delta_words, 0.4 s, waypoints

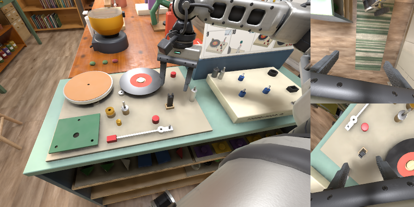R 60 293 349, -6 98 -17, -93 0 36, 66. L -429 187 -52, 0 100 0, 3 0 -100, 110. Base. Head -32 48. Camera 396, 0 74 67, 100 0 0

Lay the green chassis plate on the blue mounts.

R left 157 down 16 near 51 tipnear 14 cw 20 tipleft 9 L right 0 B500500500 E501500
